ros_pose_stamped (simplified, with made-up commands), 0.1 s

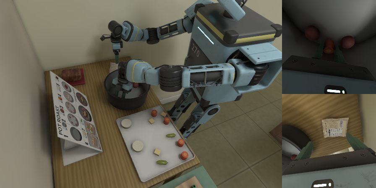R 518 -300 130, 0 0 -100, 0 -100 0, 110. L 532 21 43, 23 27 -94, -76 65 0, 33. Base. Camera 591 693 808, -19 -66 -72, -98 19 8
right_pose: {position: {x: 0.5177, y: -0.3003, z: 0.1296}, orientation: {x: -1.000, y: 0.000, z: 0.000, w: 0.000}}
right_gripper: {position: 0.1100}
left_pose: {position: {x: 0.5323, y: 0.0212, z: 0.0430}, orientation: {x: -0.412, y: 0.893, z: 0.076, w: 0.163}}
left_gripper: {position: 0.0328}
base: {forward: 0.0000, left: 0.0000, turn_left: 0.000}

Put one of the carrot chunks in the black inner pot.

right_pose: {position: {x: 0.5175, y: -0.3002, z: 0.1287}, orientation: {x: -1.000, y: 0.000, z: 0.000, w: 0.000}}
left_pose: {position: {x: 0.5341, y: 0.0234, z: 0.0298}, orientation: {x: -0.412, y: 0.892, z: 0.077, w: 0.166}}
left_gripper: {position: 0.0303}
base: {forward: 0.0001, left: -0.0002, turn_left: 0.000}
